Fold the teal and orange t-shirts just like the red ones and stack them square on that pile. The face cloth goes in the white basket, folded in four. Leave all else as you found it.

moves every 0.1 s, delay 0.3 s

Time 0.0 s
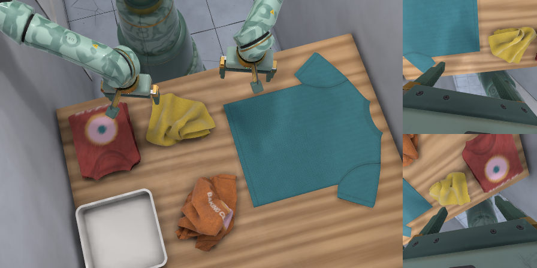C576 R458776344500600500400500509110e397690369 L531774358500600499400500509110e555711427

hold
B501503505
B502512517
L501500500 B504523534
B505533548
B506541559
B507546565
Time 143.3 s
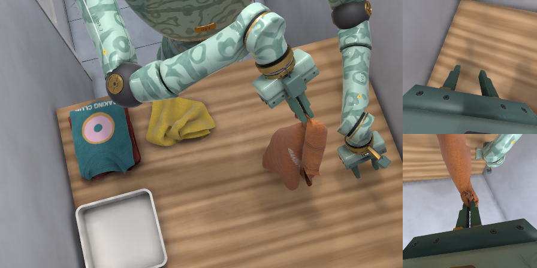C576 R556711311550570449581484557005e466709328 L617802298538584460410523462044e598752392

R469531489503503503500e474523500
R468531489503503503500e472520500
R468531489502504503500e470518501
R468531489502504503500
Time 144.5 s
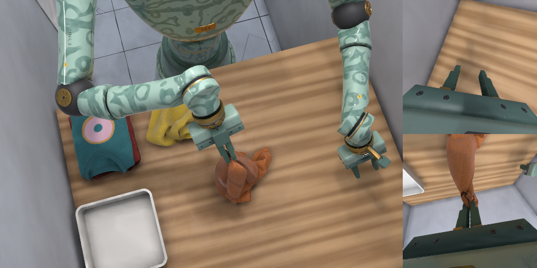C576 R518754298534579449590488542005e432732331 L617802298538584460410523462044e598752392

R471531491501505502500
R471531491502504502500e480511513
R471531491502504502500
R471532491501504502500
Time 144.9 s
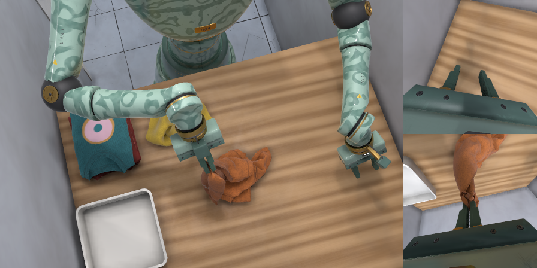C576 R506767294528582449593491536005e422737335 L617802298538584460410523462044e598752392

R472531492501504502500
R477525493501504502500
R483517495501503501500
R491509498
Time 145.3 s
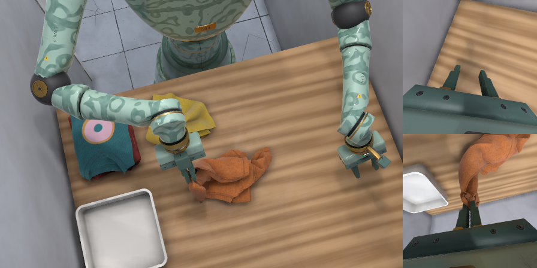C576 R494781291523583450595493530005e414741341 L617802298538584460410523462044e598751392

hold
hold
hold
hold
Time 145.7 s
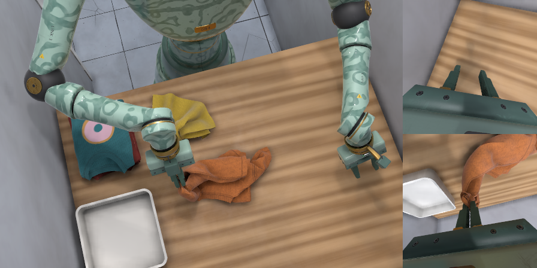C576 R488787289520584450596493527005e410742343 L617802298538584460410523462044e598751392

R500505494500501501500
R499513487500501502500
R498521480499501503500
R498526477499501503500
R498528478499501504500
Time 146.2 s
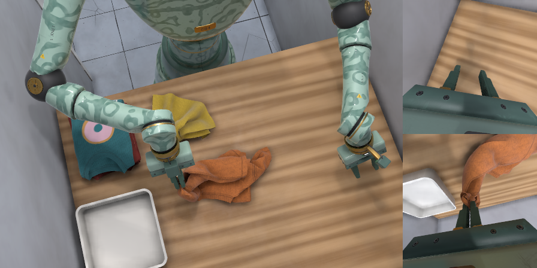C576 R488788288519584450596494527005e410742343 L617802298538584460410523462044e598751392

R498529482498501504500
R498532485498501503500
R498535488498501503500
R499532491498501503500
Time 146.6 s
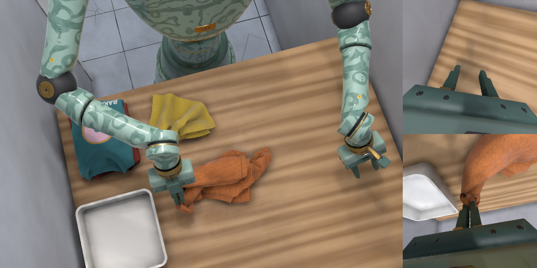C576 R487800278514585450597499525005e416744342 L617802298538584460410523462044e598751392

R499525494498501502517
R499514498498500501500
R499505501499500501521
R500498502
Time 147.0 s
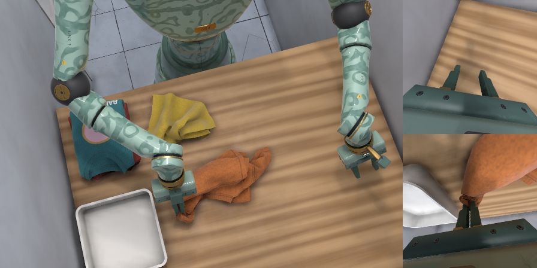C576 R487812274510585448597504524005e423747342 L617802298538584460410523462044e598752392

R501495504501500500500
R502485511503500499500
R505474518504500498500
R508466524505499498500
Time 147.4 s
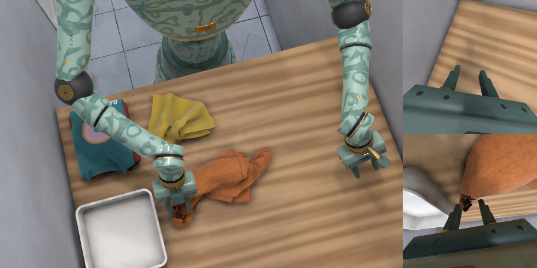C576 R486815273508584447597506524040e425749343 L617802298538584460410523462044e598751392

R512466526506499499500
R517472525506499499500
R522482524506499498500
R528488524506500498500
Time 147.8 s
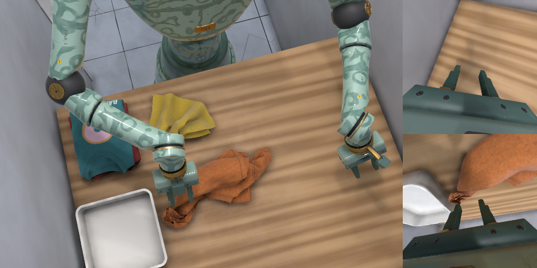C576 R489805281511587452597502525040e421747343 L617802298538584460410523462044e598751392

R535490524506500498500
R542492525506499498500
R545495525505499498500
R540497521504499498500
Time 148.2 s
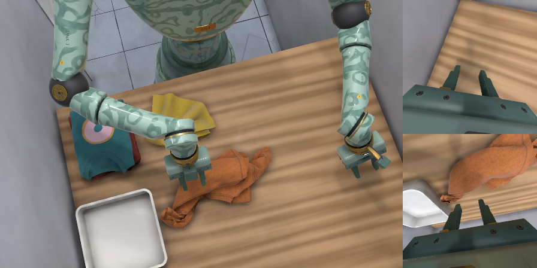C576 R499797291514590459597497526040e423746341 L617802298538584460411523462044e598751392

R531498515503499499500
R517498508
R506499503
hold
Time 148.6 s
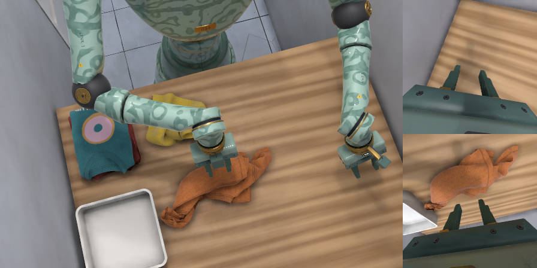C576 R515796299516592464596493526040e436747340 L617802298538584460410523462044e598751392

hold
R500502501e499504500 L500502500e499505500
R500510501e498508497 L500510500e492517500
R500519500e497513493 L499519500e486530500
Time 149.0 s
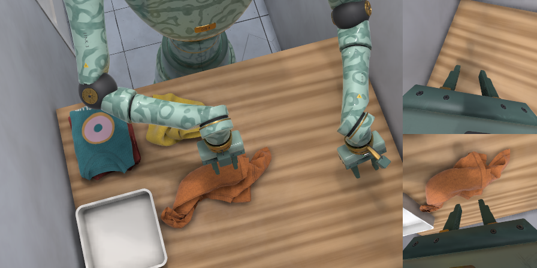C576 R519795301517592466596492527040e440747340 L617802298538584460410523462044e598751392

R499524499e497516492 L499524500e483537500
R500524500e497518492 L500524500500500500500e483537499
R500520501e497516491 L500520501e483535499
R500511500e498510491 L500512501e483529498
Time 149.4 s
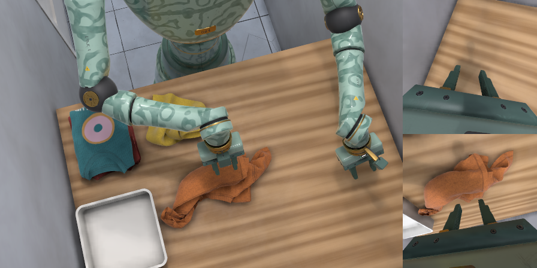C576 R519801301517592466596492527040e440750339 L617808298538584460410522462044e595758392

Re498503494 L500503500e486517498
Le492505499
hold
hold
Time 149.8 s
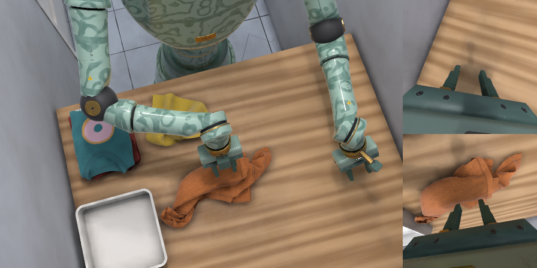C576 R519808301517592466596492527040e439756335 L617815298537584461410522462044e588772392

R500500501
R501500501
R503500501498500503500
R506501501495500506503
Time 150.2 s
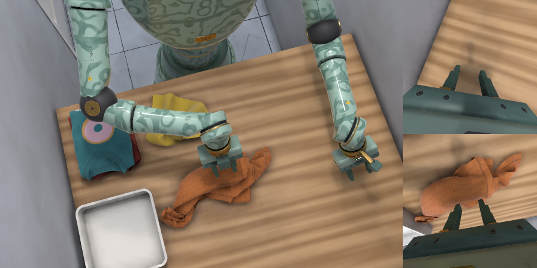C576 R519808301517592466596492527040e439756335 L617815298538584460410522462044e586773392

R510501501492500510500
R512501501490499512500
R514500501490499513500
R513500502490499513504
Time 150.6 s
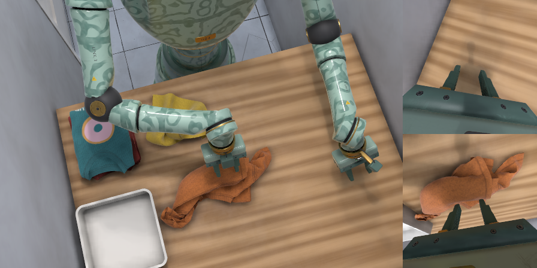C576 R521808301512592462596499527043e442756335 L617815298538584461410522462044e586773392

R513500502489499512500
R514500502489499512500
R514499502490500513500
R513499502491500512503
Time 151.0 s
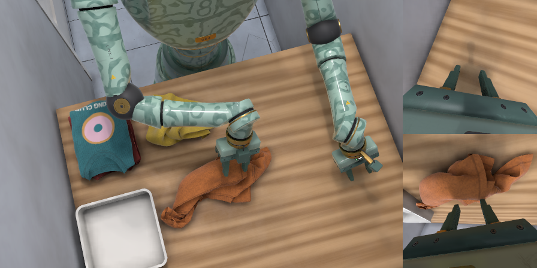C576 R526809301495586449594521527047e455755336 L617815298538584461410522462044e586773392

R510499502492499509500
R506499502494499506500
R503499501
hold
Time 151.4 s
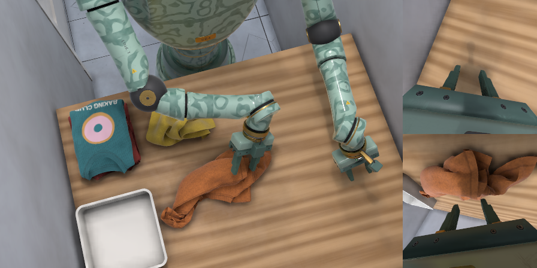C576 R532809301481576438588540524050e469755341 L617815298538584461410522462044e586773392

hold
hold
R499504500
R500508500
R500512500
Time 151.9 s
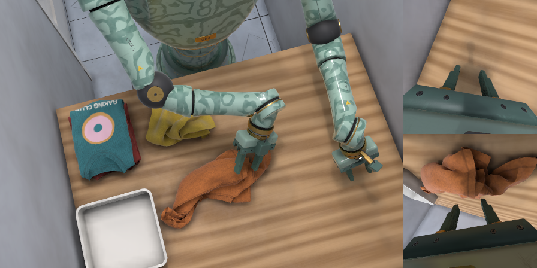C576 R533809302479573435586545523050e474754343 L617815298538584461410522462044e586773392

R500514500
R499514500500500501500
R499511500500500501497
R499507500
